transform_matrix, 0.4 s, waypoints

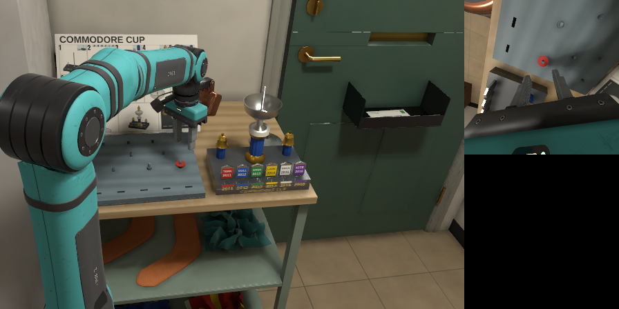R 572 -119 882, 0 0 -100, 59 81 0, 40. Camera -502 -244 1590, 82 0 -57, 5 -100 8
matrix: -0.806 0.592 -0.001 0.572 0.592 0.806 -0.002 -0.119 -0.001 -0.002 -1.000 0.882; gripper: 0.040

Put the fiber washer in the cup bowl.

matrix: -0.847 0.532 -0.001 0.569 0.532 0.847 -0.003 -0.110 -0.001 -0.003 -1.000 0.819
